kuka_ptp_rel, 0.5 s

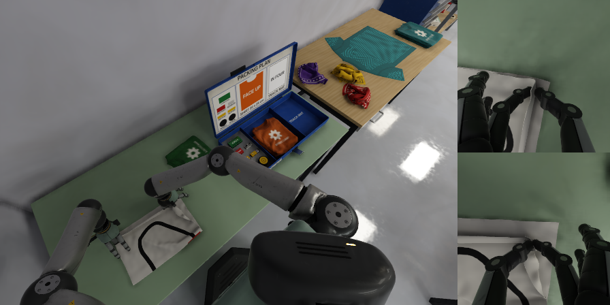R joints 89 -11 -125 59 -61 13 -110, 576 48 30, 5 -6 -100, 7 -100 6, 0, tips 0 -9 145, 23 78 145, 0 3 148, -23 77 145. L joints 91 29 -125 66 -66 10 -51, 604 337 31, -7 14 -99, 100 1 -6, 0, tips 0 10 146, 23 -78 145, 0 -7 148, -23 -77 145. Torso joints 776. Base. Camera 163 70 1053, 38 -36 -85, -66 -75 3

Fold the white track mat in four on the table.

; hold
